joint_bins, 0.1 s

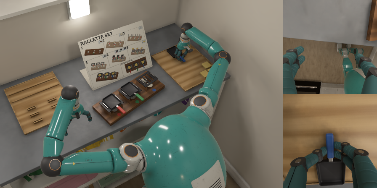R joints 106 96 -75 72 102 -91 -83, 528 -543 26, 0 0 -100, 10 99 0, 10, tips 0 -13 145, 12 14 146, -12 14 146. L joints 123 99 -58 117 -59 110 -41, 391 311 167, -2 -1 -100, -8 -100 1, 115, tips 0 67 145, 12 -66 146, -12 -65 146. Torso joints 346. Base. Camera -436 662 1431, 48 -43 -76, -63 -77 4

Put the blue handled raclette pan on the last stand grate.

130 128 129 127 127 125 128 0 128 128 128 128 128 128 128 128 128 128 128 128 128 128 128 128 234 128 128 128 128 128 128 128 128 128 128 128 128 128
